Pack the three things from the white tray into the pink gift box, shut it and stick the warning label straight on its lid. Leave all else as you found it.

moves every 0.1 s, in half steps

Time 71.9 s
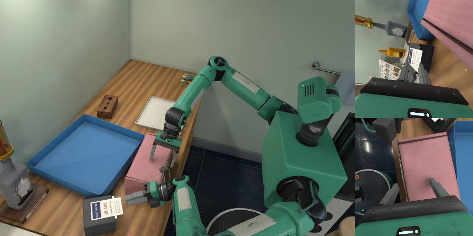C538 R506722452481591463404490525086e566648547 L475723399407535490534594510026e535662321

L475536492e489426551
L475526492e490446543
L474516495e492472529
L476510496e494486523
L480506497500502500500e496496511
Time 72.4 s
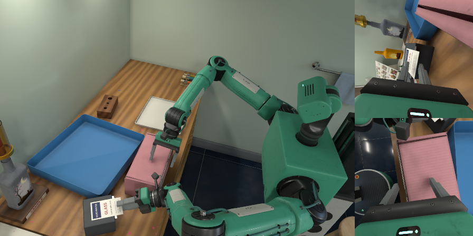C538 R506722452481591463404490525086e566648547 L468729397407535492534593511026e533650331

L489502501e497498508
Le497500508
hold
hold
hold
L502498501500500500474
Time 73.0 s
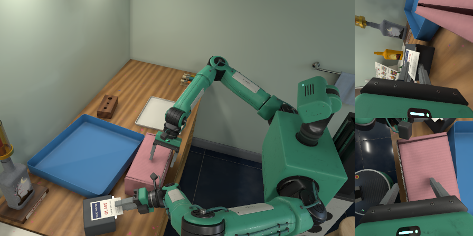C538 R506722452481591463404490525086e566648547 L467729397407535493534593510026e533649332

hold
hold
hold
R502502501 L506510500499500496500
R502488501 L509494503e503510486
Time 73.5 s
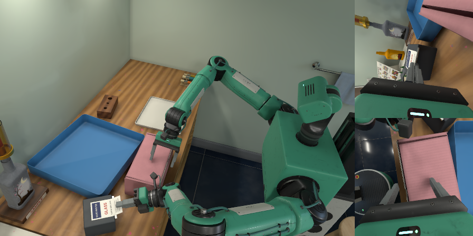C538 R506722452481591463404490525086e566648547 L467728397406533492532594511000e533649332

R502472501 L513474505e510512472
R501456503 L519450506e515512463
R502450507498500499500 L520436505e517498468
R495456520492500499500 L519436506
R486468533485498499500 L521438513500504500500
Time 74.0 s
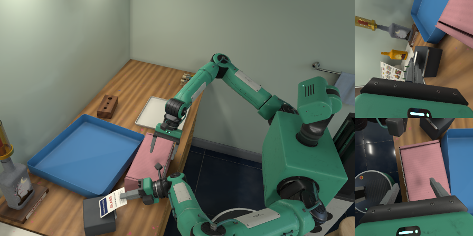C538 R506712454482590460404491525086e569646549 L471715398407535492534593511000e537649324

R481480544481498500500 L535440535500514500500
R481490549478498501500 L551444560500526500500
R481494549478498501500e523544544 L567458582500536500500e506472508
R479494548478498501500 L578468601500546500500e501474515
R479494548478498501500 L578476605500544500500e493480525
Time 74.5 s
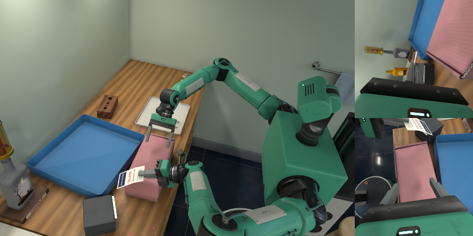C538 R499709468483579441403496524086e576657562 L487702419409535522536593499000e540641324

R481496549478498501500 L573482603500538500500e486484542
R481494549478498501500 L559490605500530500500e475488561
R479492548480498502500 L546500600500520500500e468494580
R482494540483498500500 L535506596500510500500e465498596
R490496530487498502500 L525510587e467504597
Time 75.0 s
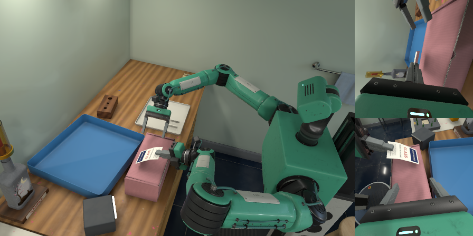C538 R494708480483567428402500522086e581669569 L500701447415535539535593492000e533638343

R495496515493498502500 L516508565e476508576
R499498502498500499500 L513504542e486506548
L509502518e493504525
R503498497 L503500503
L501498498502502501500
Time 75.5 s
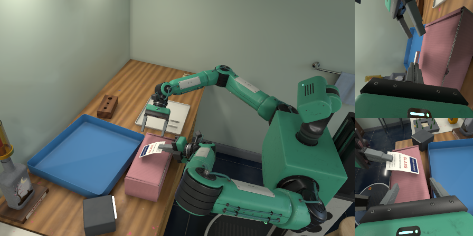C538 R494708482483565426402500522086e582670570 L502702455415535539535593492000e530638355

hold
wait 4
L501498496
hold
hold
hold
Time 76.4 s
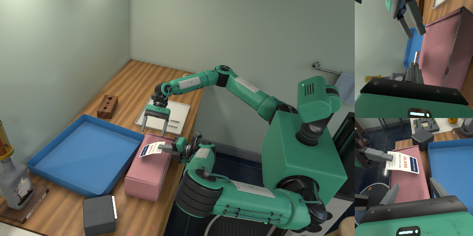C538 R494708482483565426402500522086e582670570 L502702455415535540535593492000e530639354

R497502484500500500460 L498508499
R490506467500500500460 L496520501
R484512454500500500460 L498526499
R481514449499500502460 L503526499
R482514447499500502461 L510526497
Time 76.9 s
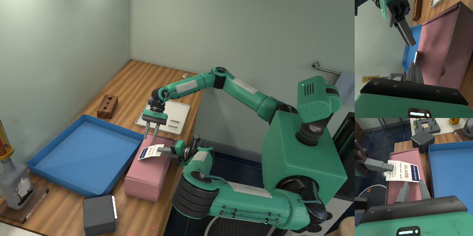C538 R490710473483565426402500522018e576671565 L502708455415535540535593492000e528643355

R483512450 L514524496e494514513
R486514455 L514524496
R487516464 L511524498
R492516474 L510524497e497504516
R497514484 L510520497e502490526
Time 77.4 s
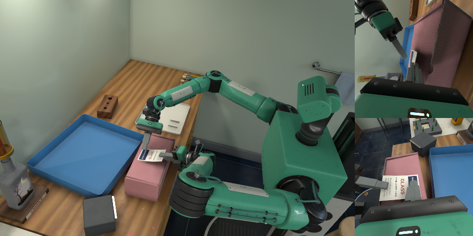C538 R486715462483565426402500522000e569673558 L504715455415535540535593492000e527646359

R501514492 L507510498e501492515
R500514494
R501514492
R500510494
R501504496
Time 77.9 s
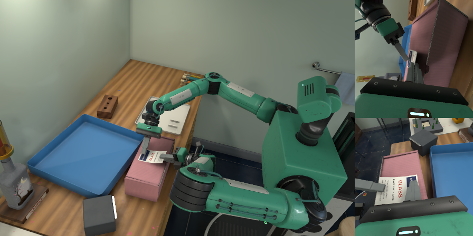C538 R485719460483565426402500522000e568676556 L505717455415535540535593492000e527645361

hold
hold
hold
R503500499
R503504499
R501506498
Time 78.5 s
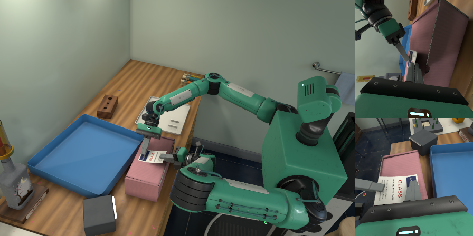C538 R485720460483565426402499522000e568676556 L505717455415535540535593492000e527645360

R503498499
R503498499
hold
hold
hold
hold
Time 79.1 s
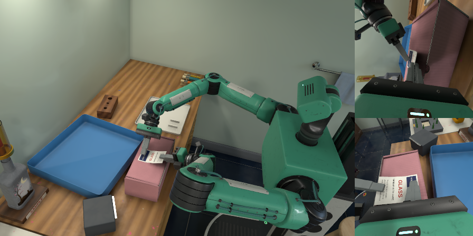C538 R485720460483565426402500522000e568676556 L505717454415535540535593492000e527645360

L503498499500500500513
hold
hold
R503500499 L514496496
R503502499 L530492491e501494503
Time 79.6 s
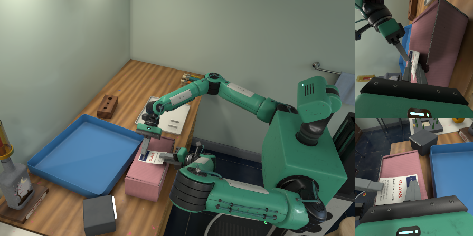C538 R485720460483565426402500522000e568676556 L506717454415535540535593492013e527645360

R511504498 L532484475499500496500e509482480
R523504495 L521478450498500489500e520470441
R530504491 L506470428495500484500e533460403
R533504490 L493466415494500479500e549458381
R534504493 L487464413495500477500e555484363
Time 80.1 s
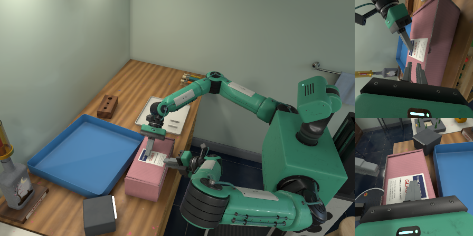C538 R490720459483565426402499522000e570675559 L510711442419544539544589490013e535636342

R536504493 L488466418495500477500e553522357
R536506493 L490472431496500482500e549526388
R537506491 L493480451496500486500
R536504493 L496486475
R535504495 L498494493
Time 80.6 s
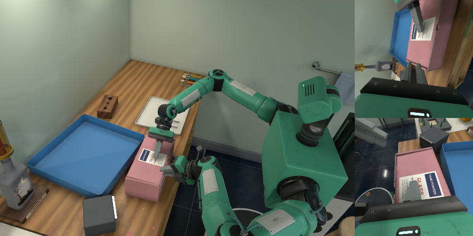C538 R500720456483565426402499522000e574673563 L507703423428559538558580487013e547638316

R534504495
R532504494
R523504495
hold
hold
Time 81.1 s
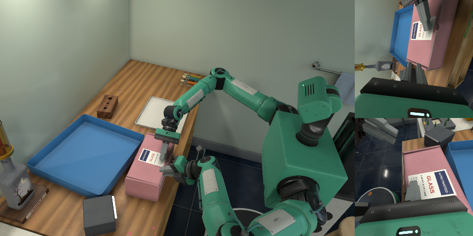C538 R506721455483565426402499522000e576672565 L507703423428559537558580487013e547638316

hold
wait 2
L502500501
hold
hold
R502484507501500498532 L500496494500500500540
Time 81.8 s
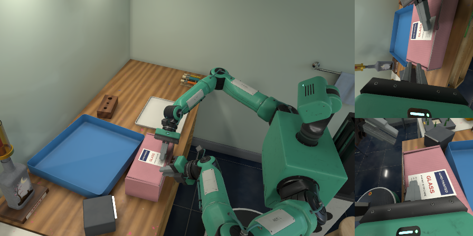C538 R507720455483565426402500522002e576672565 L507704423428559537558580487017e546638316

R497464516501506498500 L501492485501500498540
R470458538502526501500 L502488475499500497540
R443466563503548499500e521442512 L501486466499500497540
R422482581501564498500e520430505 L499484460501500498540
R411498588501572498500e511420491 L498484455501500498531e536520451
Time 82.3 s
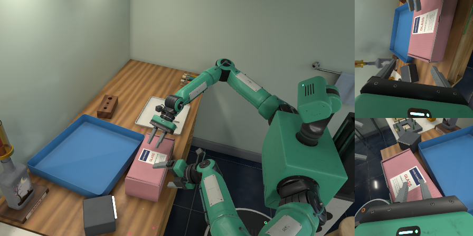C538 R495713468461566436415501552032e581660567 L506701416429560537560579487097e553639307

R413506587501570498500e499414472 L498484455499498497500e532532450
R418508586501568498500e489428464 L498484455499498497500
R419512589503568497500e481470470 L498484455499500497500
R420516593503570497500 L498482457499500497500
R418522599501574498500 L498482457
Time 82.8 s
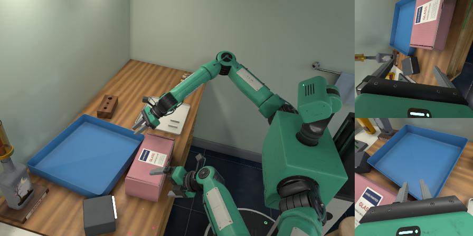C538 R469717496430568478472502596032e578647561 L506696402431562537562577486110e564645294

R416526602503576499500 L498482455499500497500
R421528600503574499500e449526451 L498484457e533536467
R431526591503568499500e447522444 L498486463499498497500e524536474
R446520572503556499500 L501488473
R465516552501540498500 L501490484
